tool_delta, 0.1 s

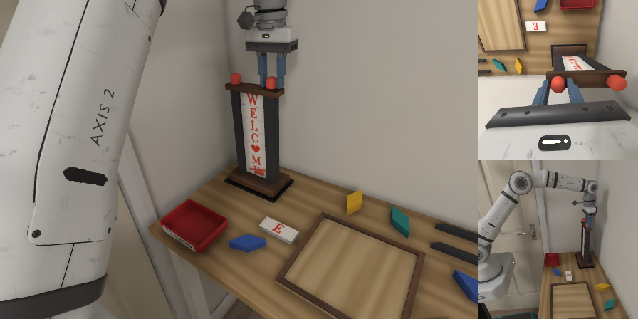R 63 198 646, 0 100 0, -82 0 57, 35. Base. Camera 526, -5 54 84, 100 8 0

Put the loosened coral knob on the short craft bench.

R501500499500500524507 B500500500
